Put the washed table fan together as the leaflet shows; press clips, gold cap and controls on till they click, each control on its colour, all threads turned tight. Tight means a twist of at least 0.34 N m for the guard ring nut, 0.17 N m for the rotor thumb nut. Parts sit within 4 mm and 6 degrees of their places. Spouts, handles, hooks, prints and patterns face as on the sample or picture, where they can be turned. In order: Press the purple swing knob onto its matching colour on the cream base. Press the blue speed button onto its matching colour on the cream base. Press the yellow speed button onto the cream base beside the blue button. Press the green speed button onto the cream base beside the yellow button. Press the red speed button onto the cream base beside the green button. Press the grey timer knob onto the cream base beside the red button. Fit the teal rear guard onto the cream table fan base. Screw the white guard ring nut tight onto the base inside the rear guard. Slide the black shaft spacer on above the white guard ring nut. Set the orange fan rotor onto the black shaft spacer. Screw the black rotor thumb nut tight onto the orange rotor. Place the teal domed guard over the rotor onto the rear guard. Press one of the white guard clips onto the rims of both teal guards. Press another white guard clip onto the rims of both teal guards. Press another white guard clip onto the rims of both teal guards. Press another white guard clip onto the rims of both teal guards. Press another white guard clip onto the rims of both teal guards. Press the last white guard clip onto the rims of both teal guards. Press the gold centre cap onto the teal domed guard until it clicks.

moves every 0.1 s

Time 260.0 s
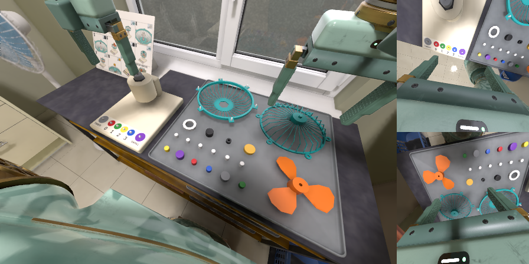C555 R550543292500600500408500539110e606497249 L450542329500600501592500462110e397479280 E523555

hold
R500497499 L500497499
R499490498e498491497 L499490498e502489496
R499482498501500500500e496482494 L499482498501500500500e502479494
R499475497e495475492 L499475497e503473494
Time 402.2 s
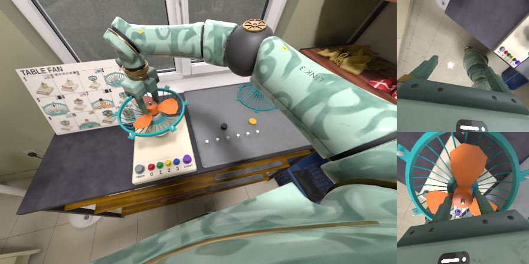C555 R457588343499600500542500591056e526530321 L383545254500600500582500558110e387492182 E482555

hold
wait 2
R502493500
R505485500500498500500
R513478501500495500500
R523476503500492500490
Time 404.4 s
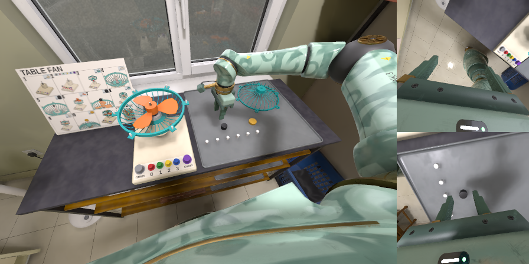C555 R526611353499600500467500595046e588536323 L383544254500600500582500558110e387491182 E482555

R526541504501487499500
R521535503501489500500
R516525502500492500500
R510514501500496500500
R504507500
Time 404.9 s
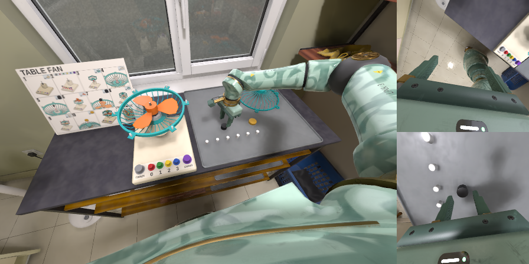C555 R534625354499600500454500589046e592543320 L383544254500600500582500558110e387491182 E482555

R501502500
hold
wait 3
R500503500
R500507500
R500513499
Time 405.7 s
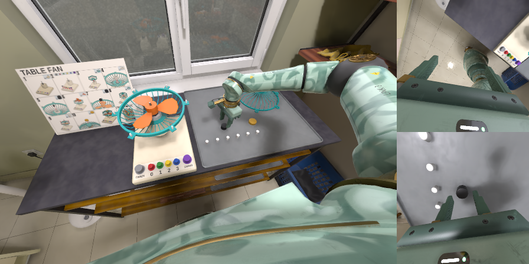C555 R534628355499600501454499589046e592544320 L383544254500600500582500558110e387491182 E482555

R500517499
R501517499
R501514500
R500509500
R500506500
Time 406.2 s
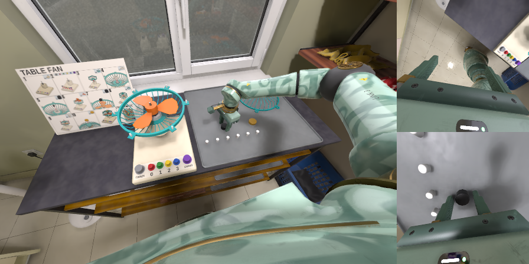C555 R534635355500600500454499589046e590548320 L383544254500600500582500558110e387491182 E482555

hold
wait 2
R500499499500500500460
R500499499500500500460
R500500500500500500460
hold
